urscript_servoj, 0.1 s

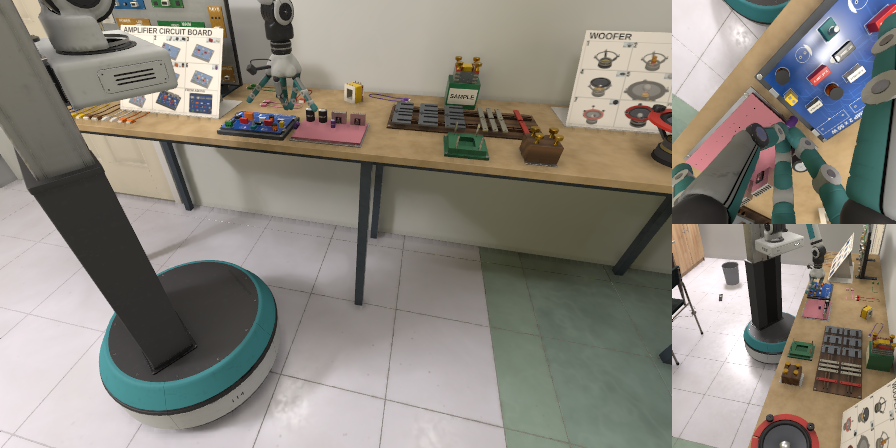R joints 0 34 120 -1 26 -26, 505 -5 874, 0 -1 -100, 89 45 0, 1, tips 0 -6 147, 113 -37 129, 7 7 150, -6 7 151, -112 -37 130. Torso joints 734. Base. Camera -81 -889 1239, 52 58 -63, 74 -67 -1
servoj([0.0085, 0.5952, 2.0896, -0.0159, 0.4537, -0.4590])
rq_move(254)
set_thumb([0.000, -0.006, 0.147])
set_index([0.113, -0.037, 0.129])
set_middle([0.007, 0.007, 0.150])
set_ring([-0.006, 0.007, 0.151])
set_little([-0.112, -0.037, 0.130])
set_torso([0.734])
set_base([0.000, 0.000, 0.0000])

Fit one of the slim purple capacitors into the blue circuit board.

servoj([0.0075, 0.6013, 2.0831, -0.0166, 0.4546, -0.4714])
rq_move(255)
set_thumb([0.000, -0.002, 0.144])
set_index([0.110, -0.036, 0.132])
set_middle([0.002, 0.002, 0.144])
set_ring([-0.002, 0.003, 0.147])
set_little([-0.111, -0.036, 0.131])
